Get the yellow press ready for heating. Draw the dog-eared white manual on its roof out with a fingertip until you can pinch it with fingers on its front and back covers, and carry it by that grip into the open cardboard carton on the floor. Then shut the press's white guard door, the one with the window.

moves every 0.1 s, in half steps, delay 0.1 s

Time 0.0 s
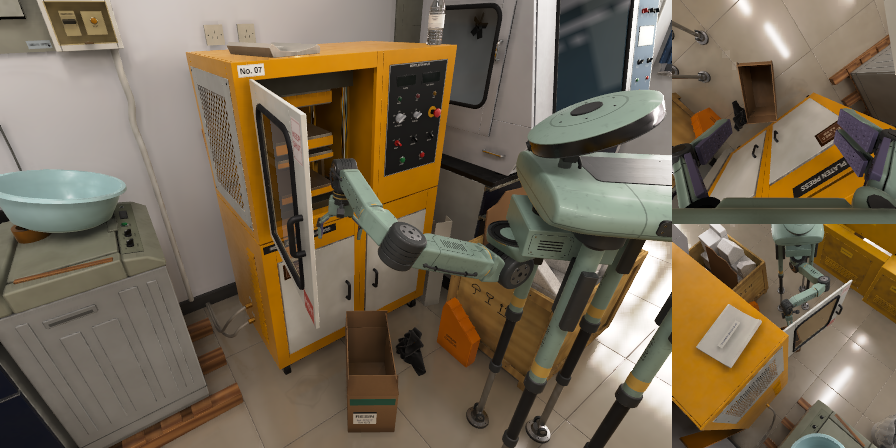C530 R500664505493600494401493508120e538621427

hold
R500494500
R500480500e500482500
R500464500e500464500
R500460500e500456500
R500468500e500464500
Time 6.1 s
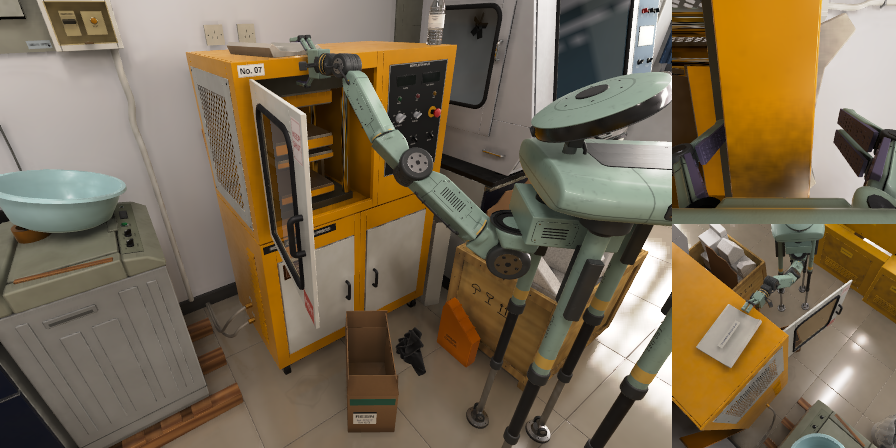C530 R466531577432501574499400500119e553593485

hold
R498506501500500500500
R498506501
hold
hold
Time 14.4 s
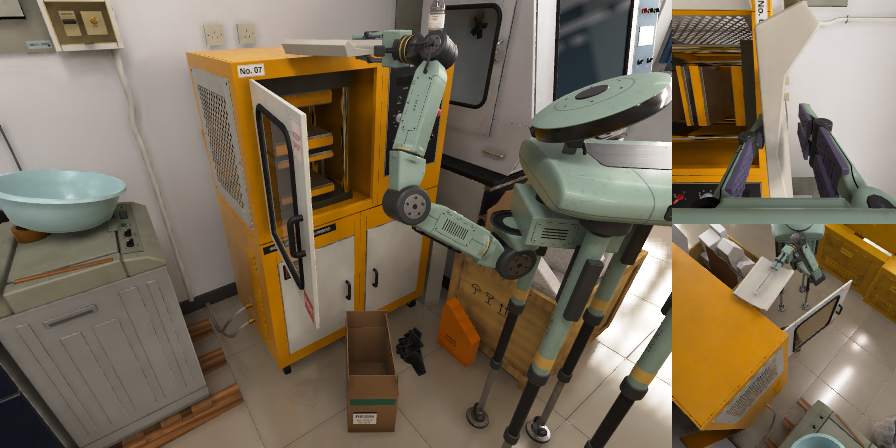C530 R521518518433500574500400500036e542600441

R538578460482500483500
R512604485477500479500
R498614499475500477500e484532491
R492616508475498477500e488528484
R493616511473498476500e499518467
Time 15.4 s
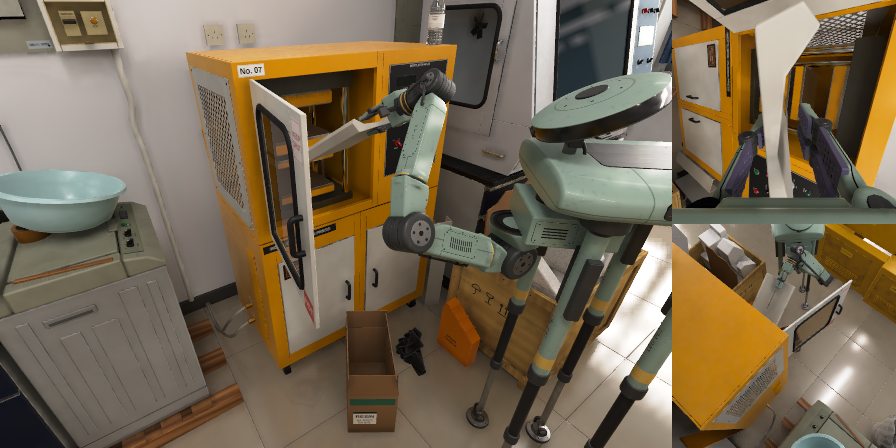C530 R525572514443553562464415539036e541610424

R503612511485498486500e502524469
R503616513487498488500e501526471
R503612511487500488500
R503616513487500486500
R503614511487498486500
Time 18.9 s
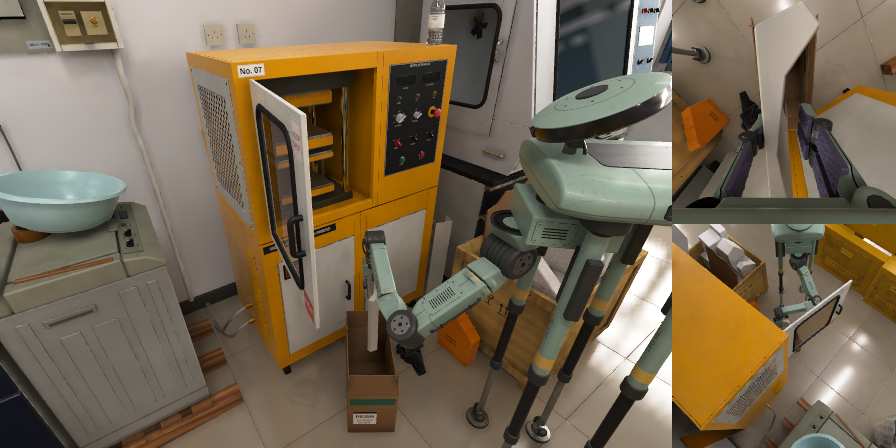C530 R532738518500600501400500504036e548699432

R500590500
R502604499498502499500
R501604498
R502606501
R500606500
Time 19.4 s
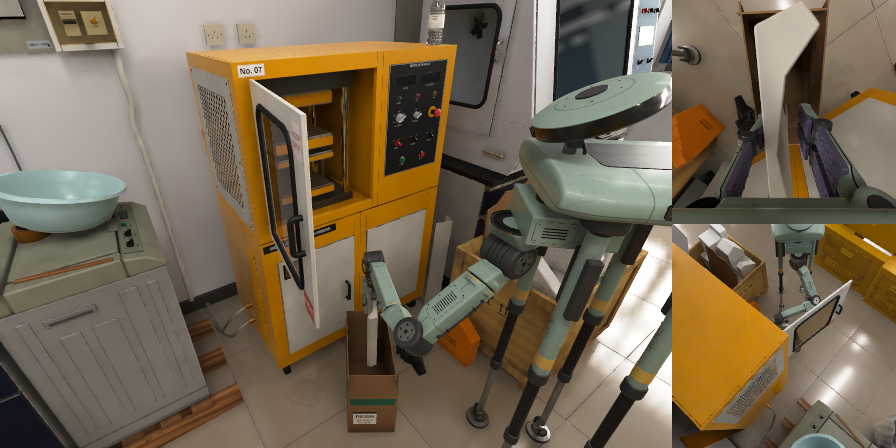C530 R532763518500600500400500505036e554706431

R500604500502502501500
R500604500
R500602500
R502606501
R500604500500502500500
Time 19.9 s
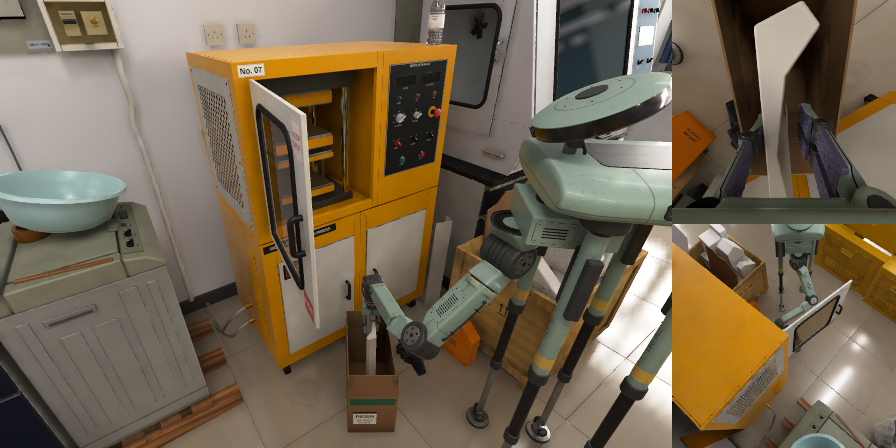C530 R532792518500600500400500506036e561713433

R500604500
R500602500
R500602500
R500598500
R500588500
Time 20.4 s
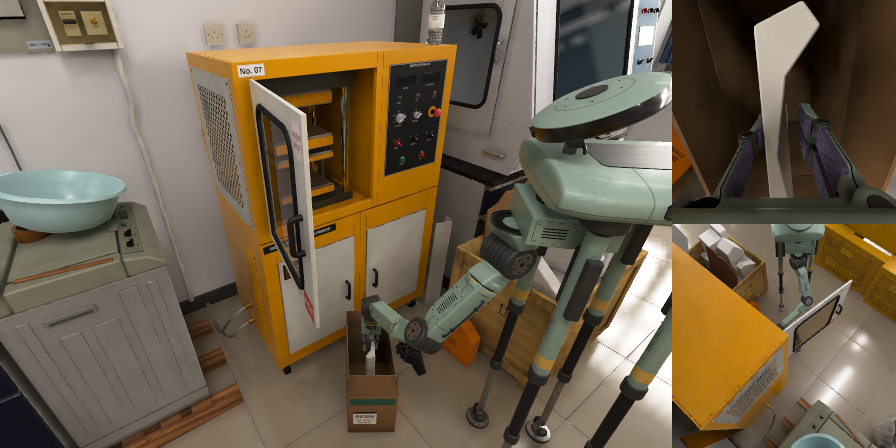C530 R532820518501600500400501507036e565719443

R499564502499502502500
R499542502
R499520502
R500506500
hold
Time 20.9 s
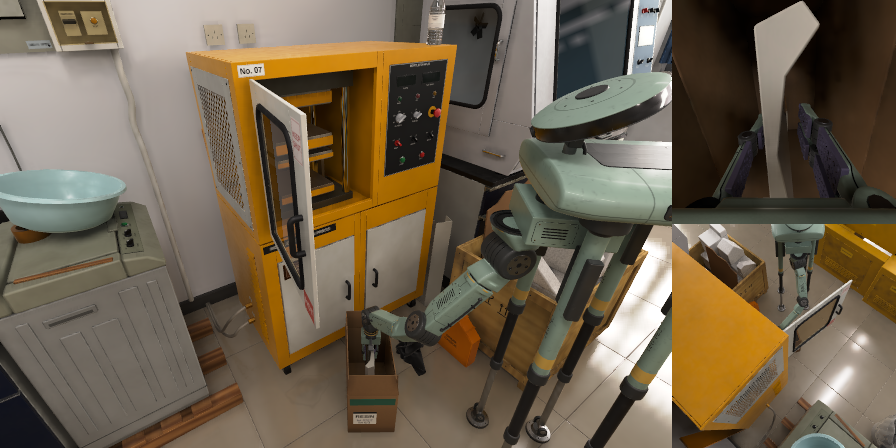C530 R533833518500600500400500508036e568721452

hold
R500500500
R500504500
R500508500
R500510500
R500510500
R500510500
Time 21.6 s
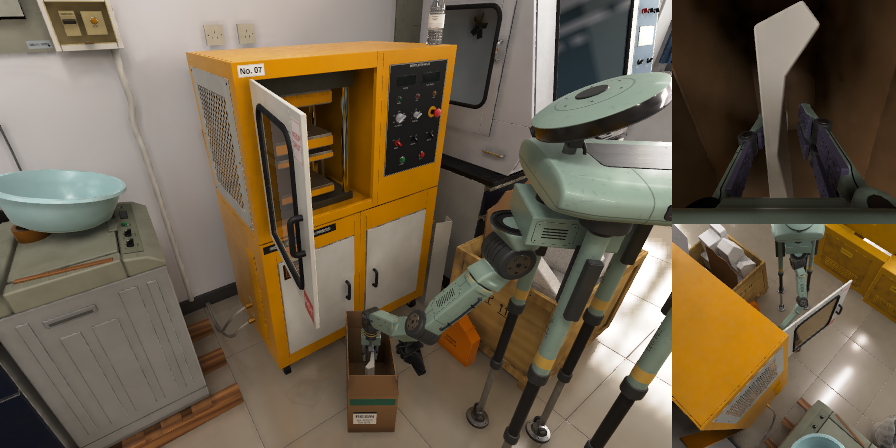C530 R532835518500600500400500508036e568721454

R499508502
R500508500
R500508500
R500506500
R500506500
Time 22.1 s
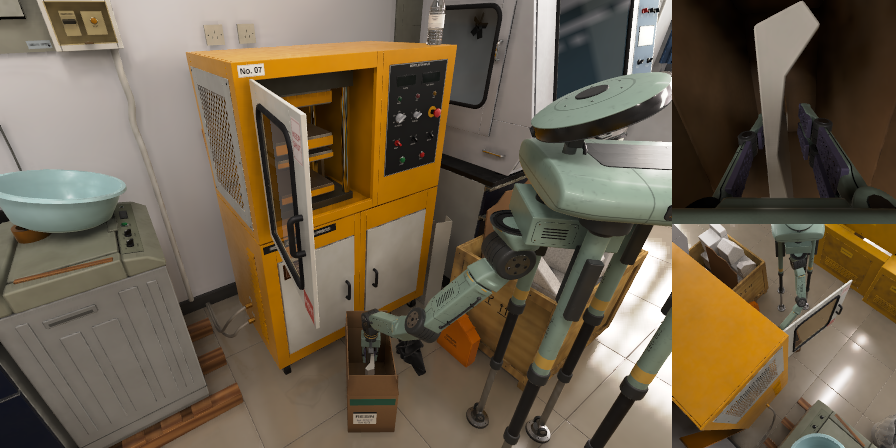C530 R532838518500600500400500508036e568721456

R500498500
hold
hold
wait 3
R499500502
R499502502500500500526
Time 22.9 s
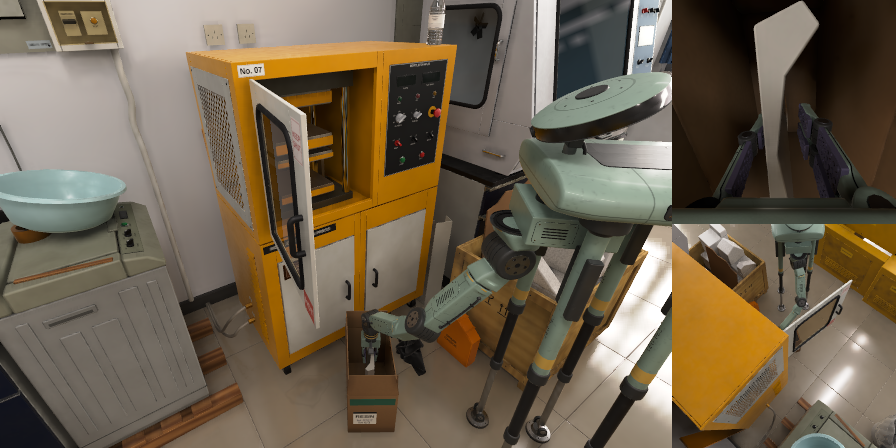C530 R532838518500600500400500508036e568721456

hold
hold
hold
hold
hold
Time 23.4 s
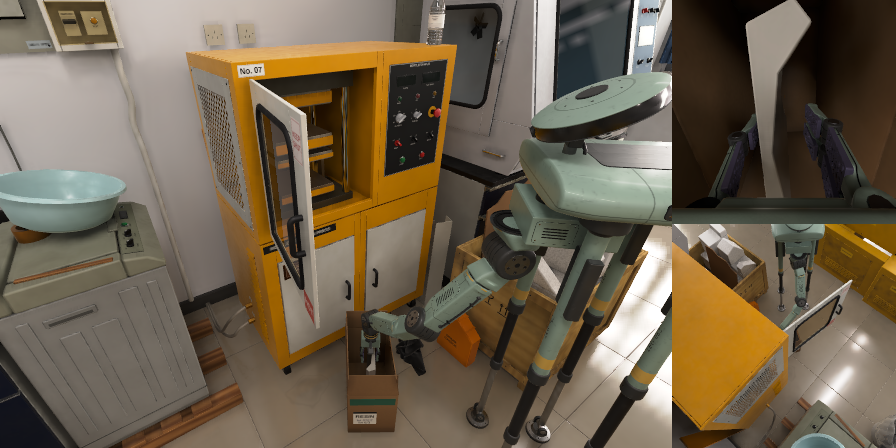C530 R532838518500600500400500508057e568721457

hold
hold
R501480498
R501458498
R498434499
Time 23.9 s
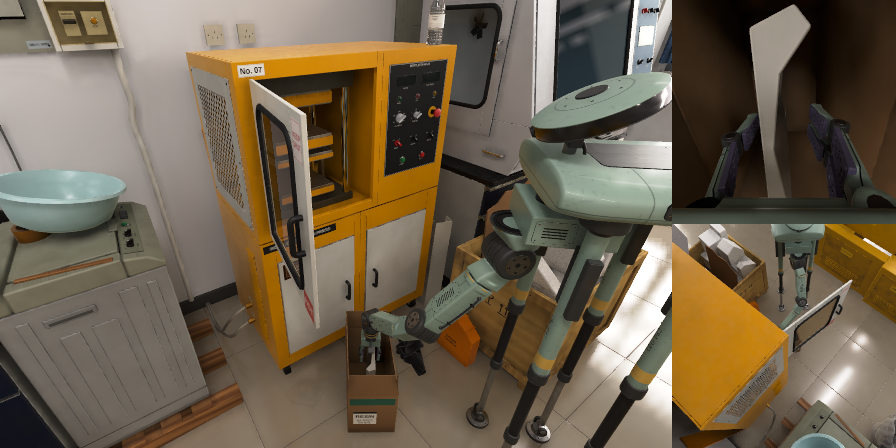C530 R532835518500600500400500508062e568721455

R500418500
R500406500
R500396500
R498386499
R497386497501500498497
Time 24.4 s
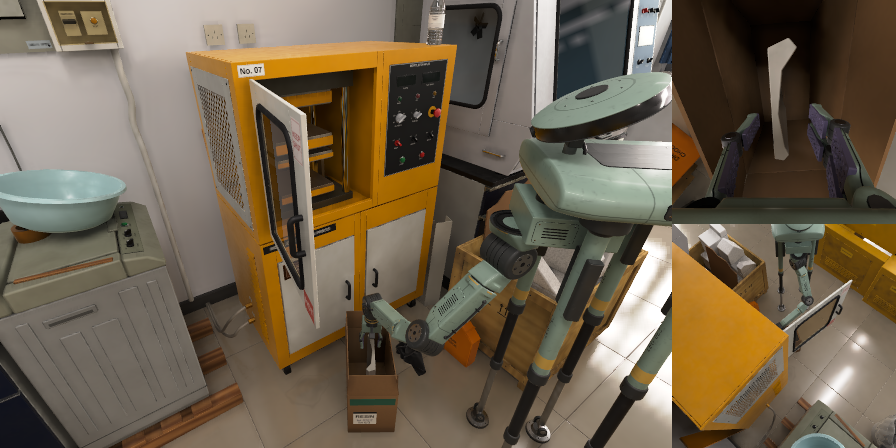C530 R532809518499600500400499508062e565718439

R498386485502504501500
R496392470501510502492e483470440
R492400452505516505500e487464424
R488406435508520508494
R489410425508524508500
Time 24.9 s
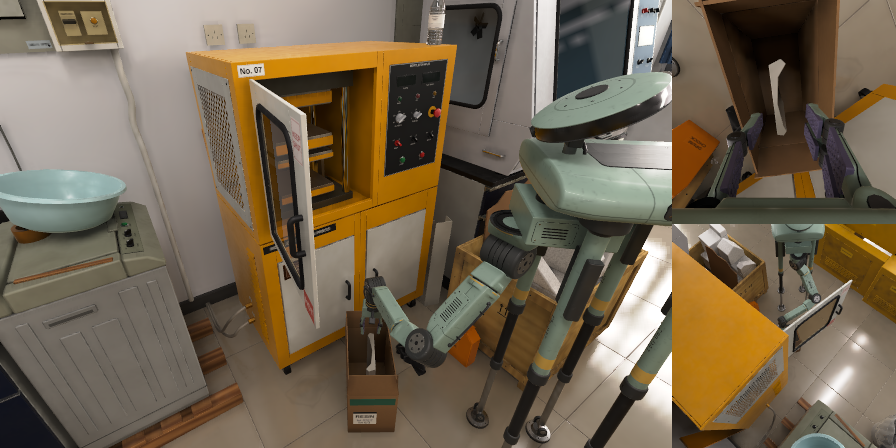C530 R531783511495600504401495516053e563712426

R490412423508524508493
R488410422508524510500
R489414425510524511493
R489414425510526509500
R487412424508526508493
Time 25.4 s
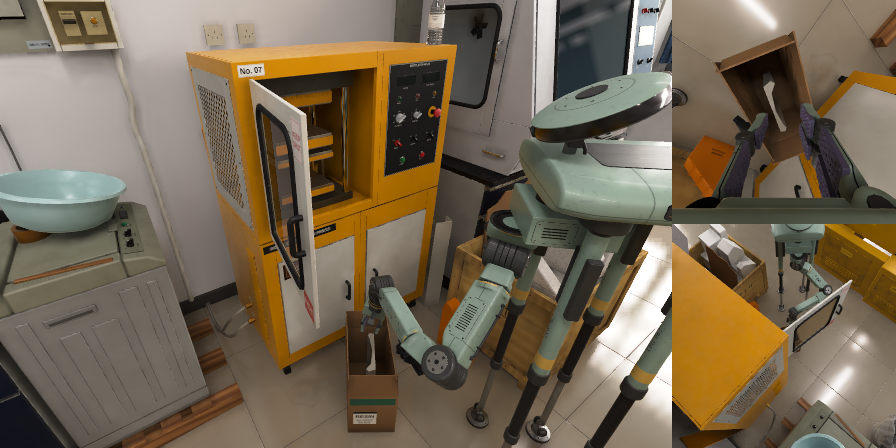C530 R528760491487598515408482536040e568700399

R487412426508524508500
R487410424510524511493
R490412423511524511500
R488412422510524511493
R487414424510524509500
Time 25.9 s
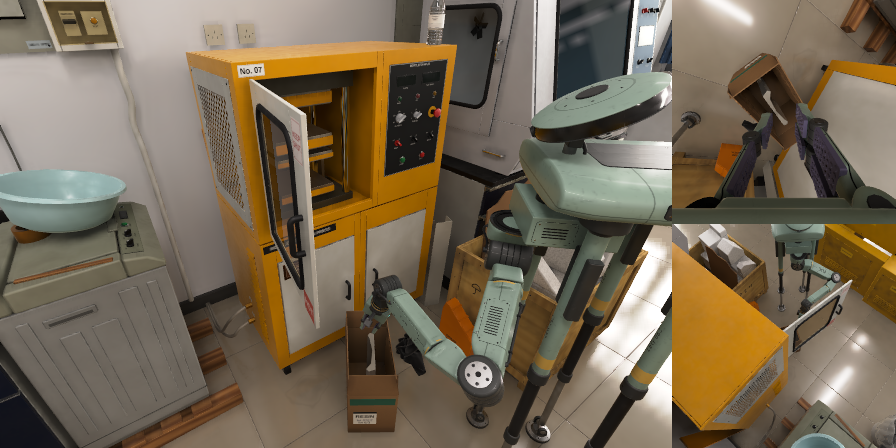C530 R525734469482594528422469554026e584681375

R483412423510524509494
R479414422508520508500
R476416421506518508496
R472418418507516506500e545470479
R472422420507514506496
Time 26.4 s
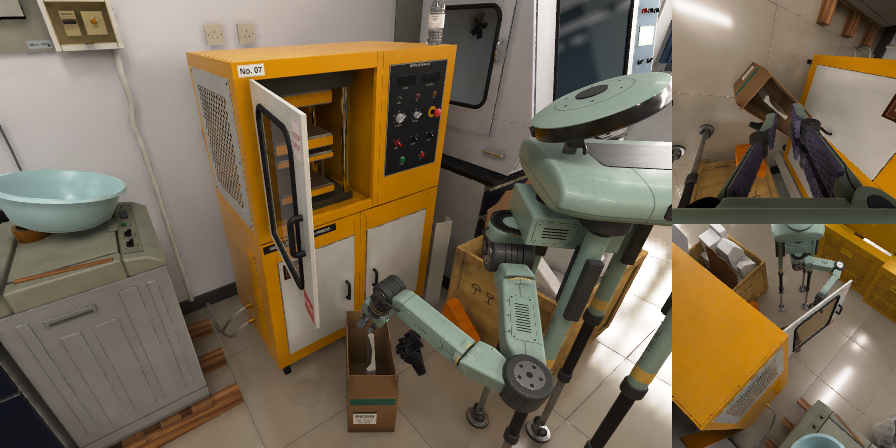C530 R521714451481591537434460564017e597670367

R470420419507514506500
R471422422507514506496
R470420418507514506500
R472422420507514506500
R471422422504514507500
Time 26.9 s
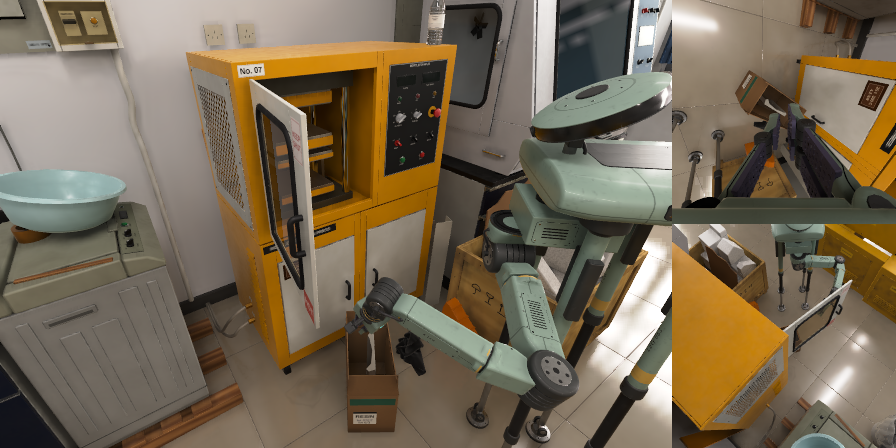C530 R514693429481587545445452569010e604663363

R470420419504516507490
R471422422507516506500
R469426423507514506500
R452434423506514508500
R433448432506516508500
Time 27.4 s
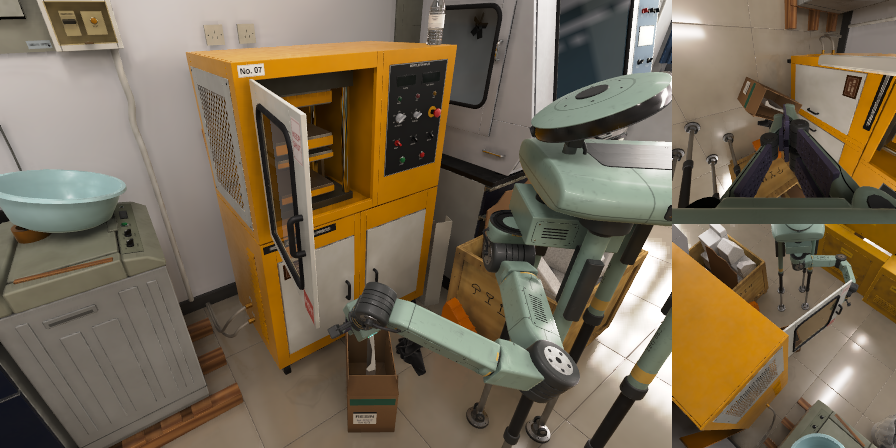C530 R506672408483583553459445573000e601655363

R411470445506518508500
R397486458506518508500
R394496480506518508500
R398496504506516510500
R415494537504514509500
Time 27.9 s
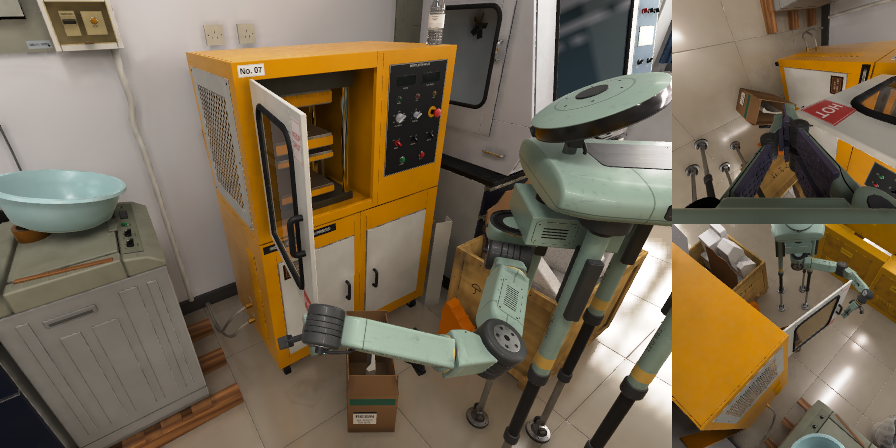C530 R481666397487578562476437574000e577647371

R436492562504514507500
R454494564502510507500
R468496549503506505500
R485498527
R493500511
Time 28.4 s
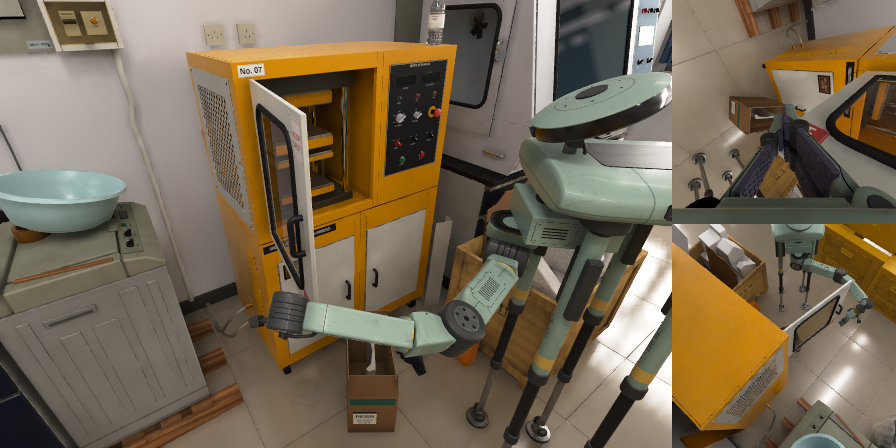C530 R468664410489574566487433573000e561644382

hold
R500500500
R504500501
R515500512
R530500527
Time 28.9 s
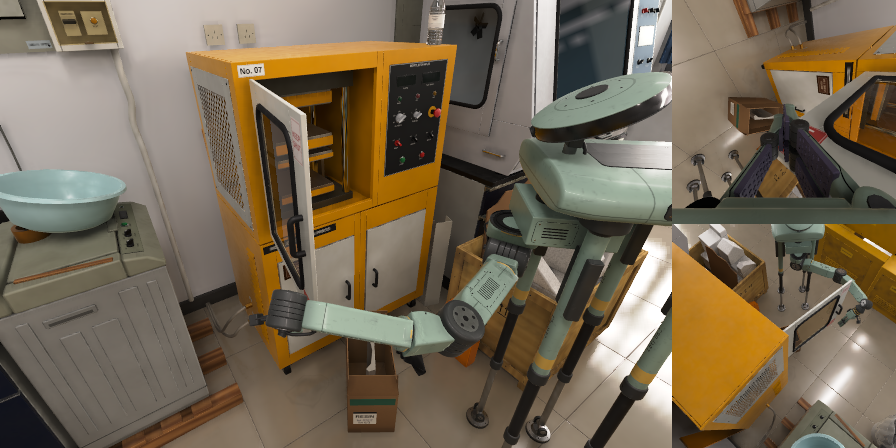C530 R469664411489574566487433573000e562645381

R543500534
R549500534
R560500533498500499500
R571500536
R584498543498500499500e560532469
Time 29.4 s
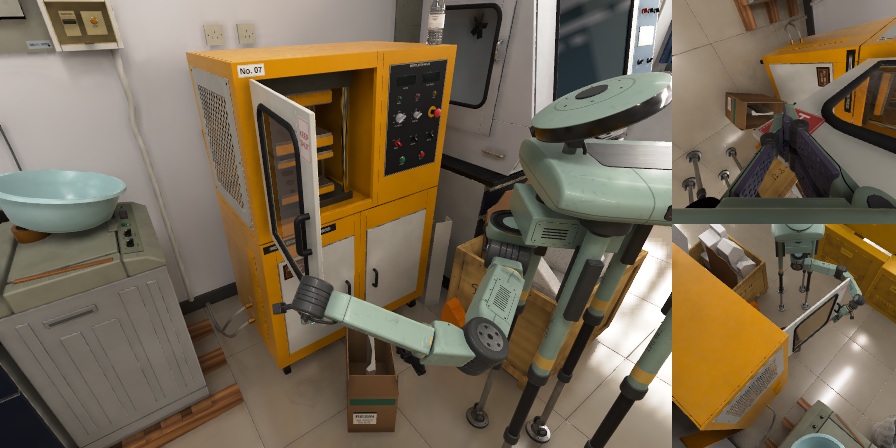C530 R481664419488575565486434574000e571649374

R594498552e562532471
R596500561499500498500
R592500566499500498500
R589500571497500497500
R584500574
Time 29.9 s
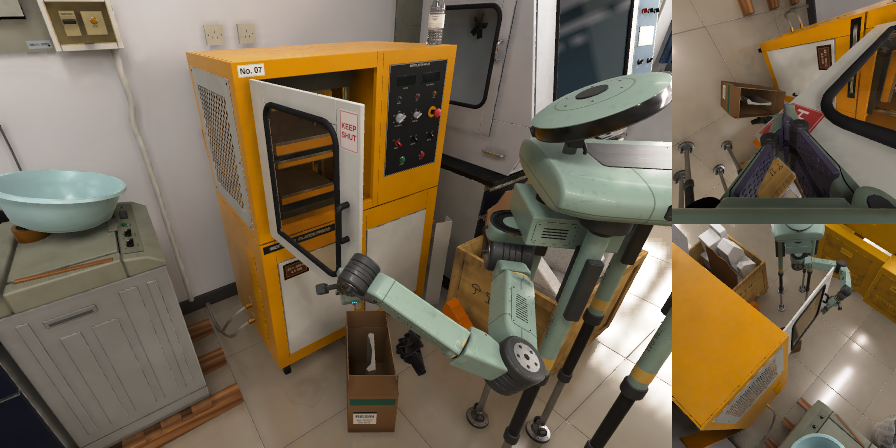C530 R505664435488577563485436575000e587656367

R582500580499500498500
R577500583498500499500
R570500587
R564498592499500498500
R560498595499500498500
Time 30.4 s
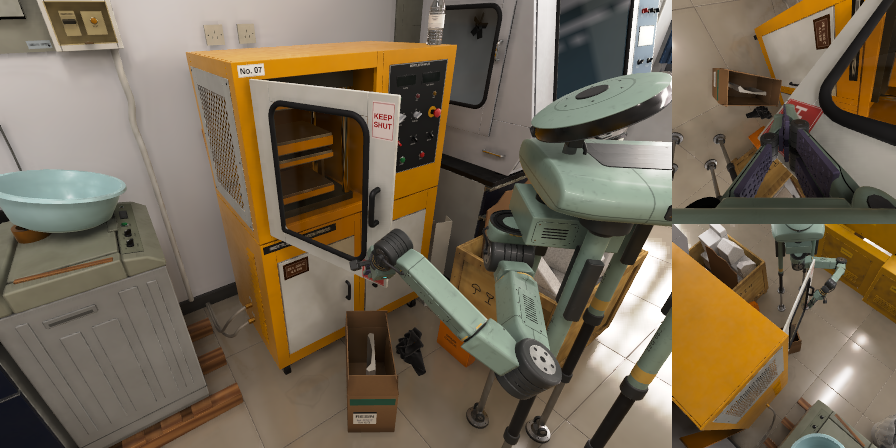C530 R525664457487579561485438577000e593655365

R555500597499500498500
R550500600
R547500604498498499500e438458523
R542498606
R535498609500496500500
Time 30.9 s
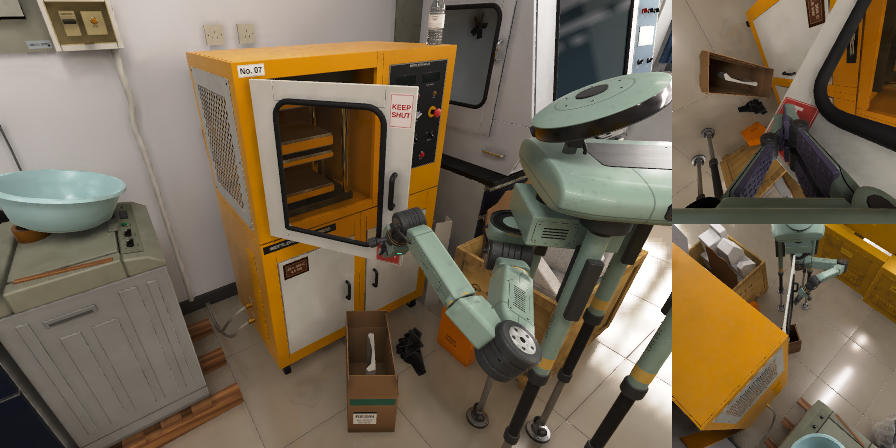C530 R539664483487580558483440578000e583646368

R529500607500496500500
R528500611500496500500
R524498612500494500500
R520498609502492501500
R516498610502492501500
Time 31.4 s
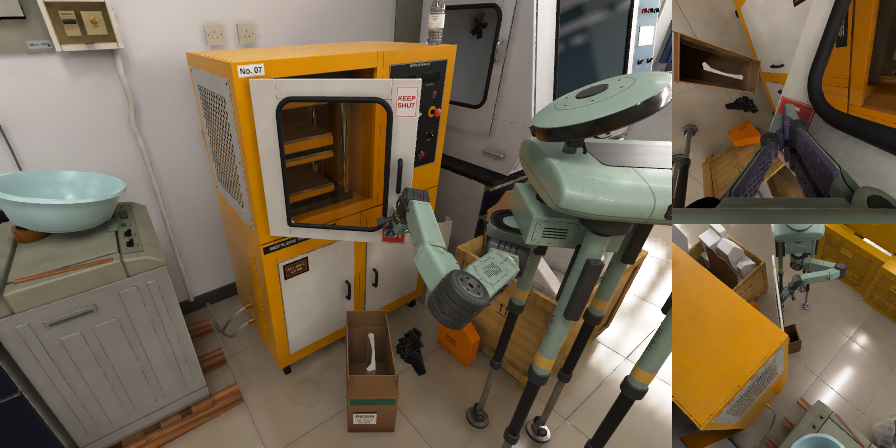C530 R546664512485581557479441578000e560626385

R513498613502492501500e432442614
R508498616502490501500e429468626
R504498615504490501500e432492629
R497498613504490501500e439512628
R490498613502490501500e449518629
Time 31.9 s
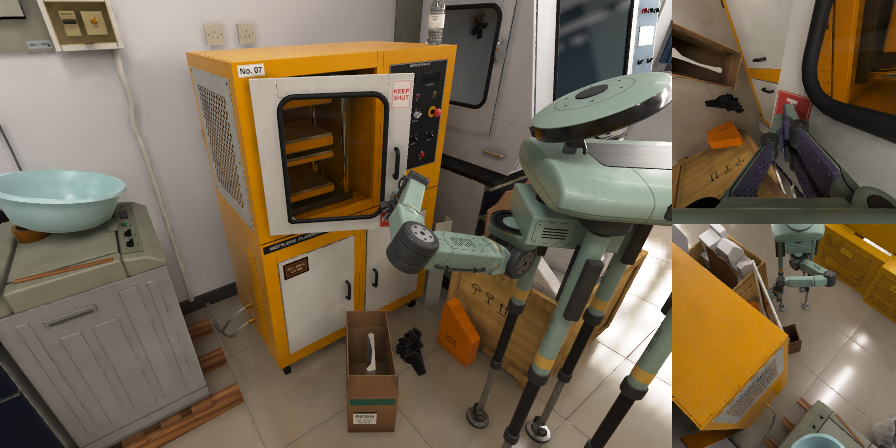C530 R549664541481580556473441576000e542615415

R485500612502490501500e467508622
R480500606503488503500e482496613
R477498593503490503500e492494593
R477498579501492502500
R476500568502494501500
